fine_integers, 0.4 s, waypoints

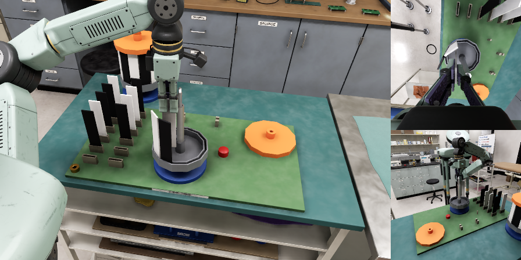R 611 -152 253, 0 1 -100, 97 24 0, 3. Base. Camera 43 -368 693, 73 19 -65, 27 -96 3
61145,-15179,25252,-19309,-24687,-104,319,0,0,0

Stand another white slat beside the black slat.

58787,-18720,25203,-18540,-25216,-45,2,3,-1,0
